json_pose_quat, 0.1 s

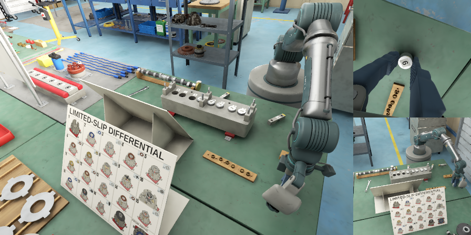R 703 171 26, 0 0 -100, 100 1 0, 31. Base. Camera 1151 114 633, -61 -46 -64, -56 83 -7
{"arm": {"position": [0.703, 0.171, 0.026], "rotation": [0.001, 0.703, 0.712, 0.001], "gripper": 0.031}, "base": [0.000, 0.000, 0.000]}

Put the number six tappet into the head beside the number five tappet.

{"arm": {"position": [0.703, 0.171, 0.057], "rotation": [0.002, 0.703, 0.712, 0.002], "gripper": 0.024}}
